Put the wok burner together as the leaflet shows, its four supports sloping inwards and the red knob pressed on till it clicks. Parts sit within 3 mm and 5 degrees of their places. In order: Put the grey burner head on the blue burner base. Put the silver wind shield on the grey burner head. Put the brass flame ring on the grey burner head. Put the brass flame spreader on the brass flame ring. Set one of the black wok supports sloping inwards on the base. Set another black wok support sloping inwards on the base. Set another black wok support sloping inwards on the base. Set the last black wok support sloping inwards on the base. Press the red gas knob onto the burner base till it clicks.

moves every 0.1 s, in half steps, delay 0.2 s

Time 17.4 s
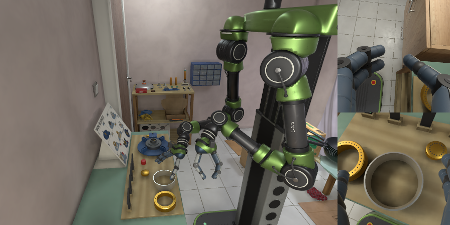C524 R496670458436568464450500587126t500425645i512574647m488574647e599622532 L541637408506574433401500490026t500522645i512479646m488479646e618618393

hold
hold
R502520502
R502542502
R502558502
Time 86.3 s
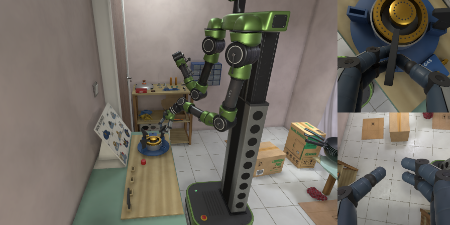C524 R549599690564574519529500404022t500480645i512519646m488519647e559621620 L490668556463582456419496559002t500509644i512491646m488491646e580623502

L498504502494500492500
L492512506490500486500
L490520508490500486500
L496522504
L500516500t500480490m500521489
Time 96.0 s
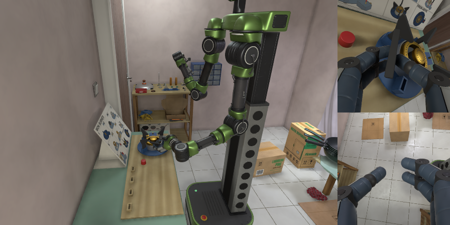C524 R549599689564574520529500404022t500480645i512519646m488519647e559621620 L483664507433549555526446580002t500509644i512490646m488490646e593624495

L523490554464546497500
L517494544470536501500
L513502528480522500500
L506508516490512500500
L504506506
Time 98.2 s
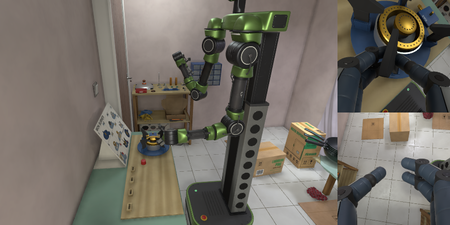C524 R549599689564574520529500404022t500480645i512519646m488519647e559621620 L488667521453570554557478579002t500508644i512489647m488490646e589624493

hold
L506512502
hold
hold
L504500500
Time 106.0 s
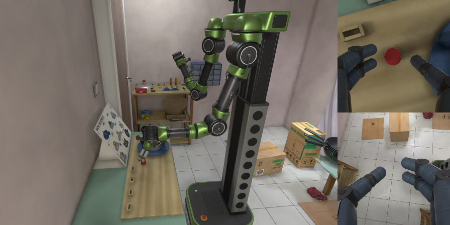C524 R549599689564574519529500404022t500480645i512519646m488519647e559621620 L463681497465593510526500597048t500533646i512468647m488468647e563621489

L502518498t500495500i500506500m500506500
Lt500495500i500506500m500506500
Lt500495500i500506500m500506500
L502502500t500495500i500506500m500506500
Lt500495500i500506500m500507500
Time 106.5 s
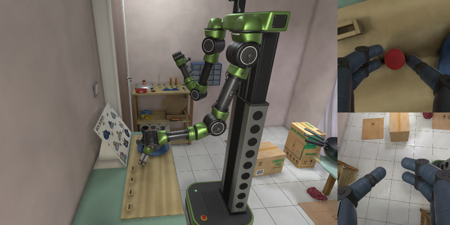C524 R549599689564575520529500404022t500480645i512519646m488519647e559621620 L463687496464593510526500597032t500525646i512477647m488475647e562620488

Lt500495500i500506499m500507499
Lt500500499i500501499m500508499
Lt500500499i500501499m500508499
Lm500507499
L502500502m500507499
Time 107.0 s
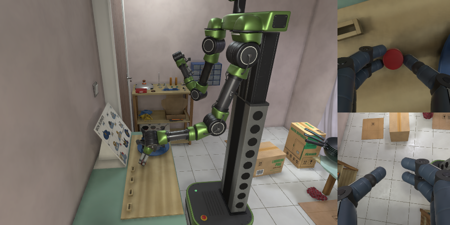C524 R549599689564574520529500404022t500480645i512519646m488519647e559621620 L463687496464593509526500597025t500522646i512481647m488479647e562620488

L504490502t500501500m500507499
L504478504t500495498i500505498m500505498
L506456510t500484495i500512496m500510496
L512440522t500483494m500510496
L527430548500498498500t500483494i500512496m500512496
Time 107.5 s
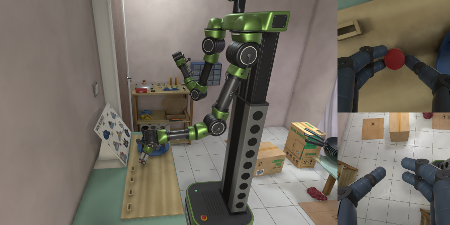C524 R549599689564574519529500404022t500480645i512519646m488519647e559621620 L463684497464593509526500597023t500523645i512483646m488482647e562621488

L537430573t500483493i500514495m500514495
L544436595500494500500t500481492i500516494m500516494
L544444603500490502500t500479491i500518493m500518493
L542450607500488504500t500477490i500520492m500520492
L538454611502488504500
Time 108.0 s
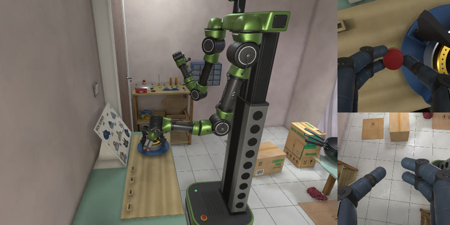C524 R549599689564574520529500404022t500480645i512519646m488519647e559621620 L469670511465593508524501597020t500520644i512483646m488482647e570622492

L532462613504488506500t500479491i500518493m500518493
L524470618506490508500t500478490i500519492m500519492
L516482620508494508500t500477490i500520492
L508494622506502506500
L500508622504510502500m500520492
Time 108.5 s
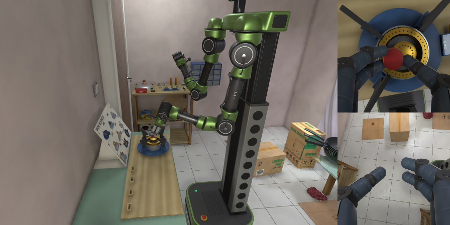C524 R549599689564574520529500404022t500480645i512519646m488519647e559621620 L476661537460592506514500599020t500520644i512483646m488483647e578624495

L496522618502520500500
L494534606498528498500
L494540592496532496500
L495542570496532494500
L497538550498530492500
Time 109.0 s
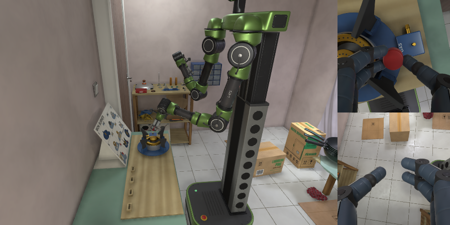C524 R549599689564574520529500404022t500480645i512519646m488519647e559621620 L476664561460591510524499597020t500520644i512484646m488483647e571622500

L499532528500520494500
L500526512
L502516502500504500500t500482493i500516494m500516494
Lt500485495i500514495m500514495
hold
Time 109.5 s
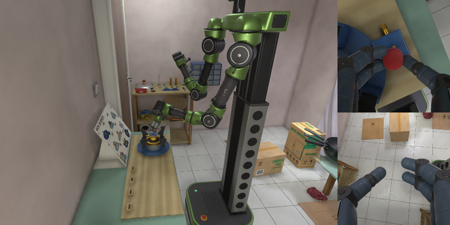C524 R549599689564574519529500404022t500480645i512519646m488519647e559621620 L475674572467593515541500591020t500520644i512484646m488483647e562620506

Lt500484494
hold
hold
L496502502500500498500
L490506504498500498500
L484510506496500498500
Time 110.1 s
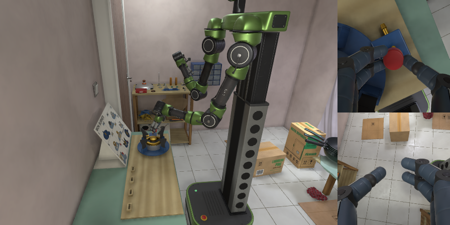C524 R549599689564574519529500404022t500480645i512519646m488519647e559621620 L475674572467593515542500591020t500520644i512483646m488483647e562620506

L484512508496500498500
L488514506
L494518502
L498520500
L502520498500500500500
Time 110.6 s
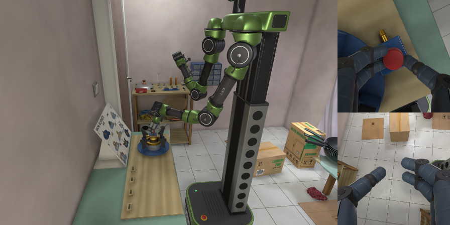C524 R549599689564574519529500404022t500480645i512519646m488519647e559621620 L471677574468594513542502591020t500520644i512483646m488483647e558618509

L502518498
L502514500i500514494
L502512498t500483493i500515494m500515494
L502512498t500480492i500517493m500517493
L502512498t500478491i500519492m500519492
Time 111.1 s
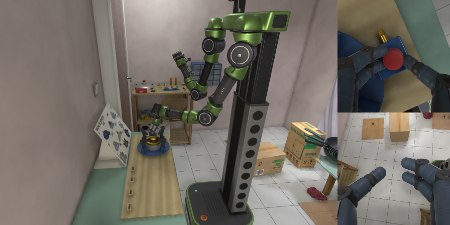C524 R549599689564575519529500404022t500480645i512519646m488519647e559621620 L471680574468594513542502591020t500520644i512483646m488483647e557617509

Lt500477490i500520491
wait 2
L502504498
L502500498
L502498498
L502496498
L502494498
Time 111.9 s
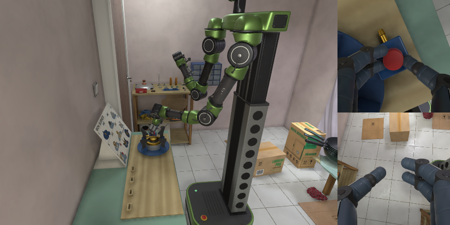C524 R549599689564574519529500404022t500480645i512519646m488519647e559621620 L471680574468594513542502591020t500520644i512484646m488483646e557617510

Lt500480492i500518493m500517494
R504498498 L502494500t500485495i500514495m500513496
Lt500482493i500516493m500515494
Lt500480492i500519492m500518493
Lt500477490i500521491m500520492
hold
Lt500483493i500516494m500515494
Lt500494498i500505498m500505498
L502496498t500501500i500499500m500499500
Lt500502500i500498500m500498500
L502494498t500503500i500497500m500497500
L502480498t500504500i500497500m500496500
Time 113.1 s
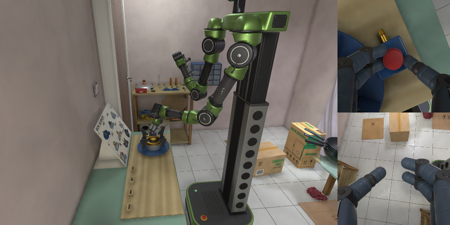C524 R549599689564574519529500404022t500480645i512519646m488519647e559621620 L471680574468594513542502591023t500521644i512482646m488481647e557617509

L504462498t500505501i500494500m500494500
L512436492502500506500t500507501i500491500m500491500
L522414486506500512500t500503501i500494500m500495500
L536402475510500518500t500510500i500488500m500490500
L545400467512500522500t500515500i500484500m500485500
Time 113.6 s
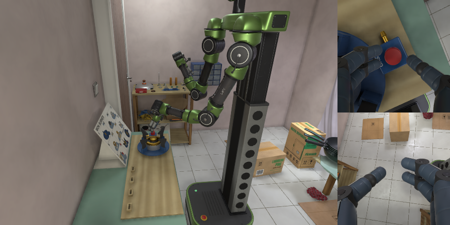C524 R549599689564574519529500404022t500480645i512519646m488519647e559621620 L471674574467594514542502591036t500527645i512475646m488474647e558618509

L549404465512500522500
L547412465510500522500
L541424469510502520500
L536440473508502518500
L528458479508500514500
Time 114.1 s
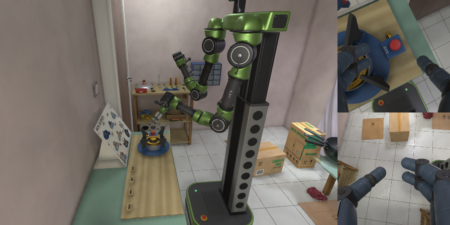C524 R549599689564574519529500404022t500480645i512519646m488519647e559621620 L480652568453586521542500591068t500543645i512458647m488458647e573623500

L522472486506500512500
L514486492
L508494496
hold
hold
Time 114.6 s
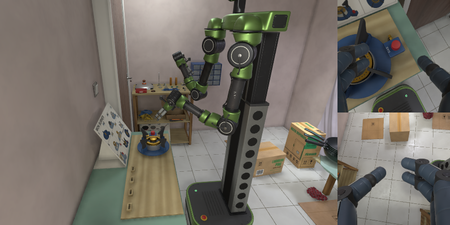C524 R549599689564574519529500404022t500480645i512519646m488519647e559621620 L486643564445579526543500590069t500544645i512457646m488457647e582624495

L502482476
L499466452
L499452432
L499450426
L499460438
L499476454
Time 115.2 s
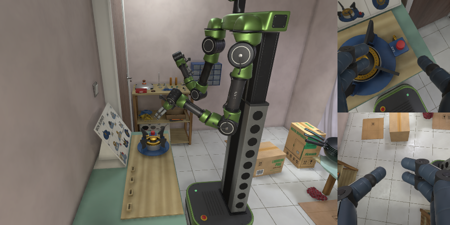C524 R549599689564574519529500404022t500480645i512519646m488519647e559621620 L485638558444579526543500590069t500544645i512457646m488457647e583624494

L500490474
hold
hold
hold
hold
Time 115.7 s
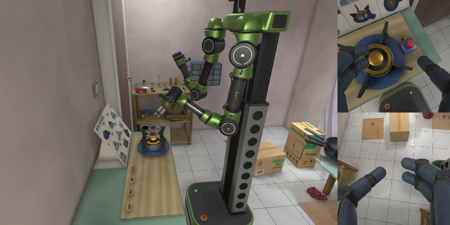C524 R549599689564574519529500404022t500480645i512519646m488519647e559621620 L485632548445579526543500590069t500544645i512457646m488457647e583624494

hold
hold
hold
hold
hold
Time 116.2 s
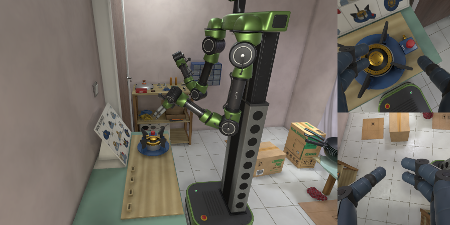C524 R549599689564574519529500404022t500480645i512519646m488519647e559621620 L485633548445579526543500590069t500544645i512457646m488457647e583624494

hold
hold
hold
hold
hold
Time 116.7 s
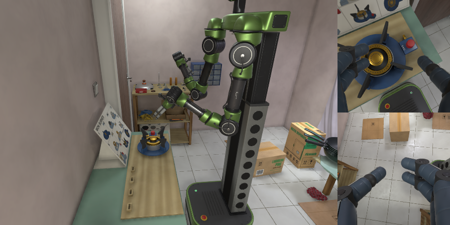C524 R549599689564574519529500404022t500480645i512519646m488519647e559621620 L485633548445579526543500590069t500544645i512457646m488457647e583624494

done
